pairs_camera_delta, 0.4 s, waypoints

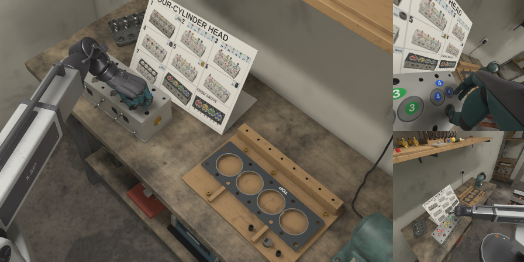R -177 -84 1468, 7 66 75, 98 7 -16, 34, tips 15 22 122, 24 71 123, 6 72 123, -9 31 78, -18 32 71. Base. Camera 1274, 0 -58 -81

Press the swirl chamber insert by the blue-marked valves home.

position x=-1 y=-1 z=+1 rotation rx=-0.1 ry=-0.3 rz=+0.2 grip=-4 thumb thumb_x=+1 thumb_y=+4 thumb_z=-1 index index_x=+0 index_y=+1 index_z=+0 middle middle_x=+0 middle_y=+0 middle_z=+0 ring ring_x=+0 ring_y=+0 ring_z=-1 little little_x=+0 little_y=+0 little_z=+1
